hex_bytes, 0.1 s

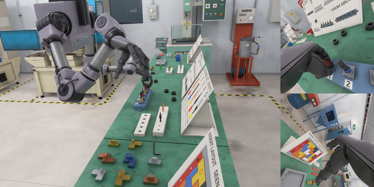R -46 222 727, -9 82 -57, 89 -19 -41, 96, tips 15 -12 123, 26 105 124, 5 106 125, -16 106 122, -40 102 103. L 20 600 1629, 0 100 0, -86 0 -51, 28, tips 14 -26 124, 22 -70 125, 5 -69 125, -11 -40 66, -27 -37 60. Base. Camera 666, -2 38 93, 100 6 0

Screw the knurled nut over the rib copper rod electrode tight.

8008008008008008000008008008008008008008008008008008008008008008007FC8037FD800800800DDE8077B47F47FF8178018008157F48018007F18018007F1800800800
